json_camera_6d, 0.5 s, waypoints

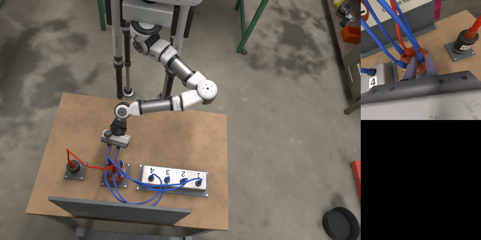R -301 171 1151, -28 94 18, -96 -28 -3, 22. Base. Camera 1256, 16 -44 -88
{"arm": {"position": [-0.301, 0.171, 1.151], "rotation": [-0.023, 0.180, -0.983, -0.960, -0.279, -0.029], "gripper": 0.022}, "base": [0.000, 0.000, 0.000]}

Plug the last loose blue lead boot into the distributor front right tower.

{"arm": {"position": [-0.283, 0.101, 1.142], "rotation": [-0.025, 0.188, -0.982, -0.962, -0.272, -0.028], "gripper": 0.041}, "base": [0.000, 0.000, 0.000]}
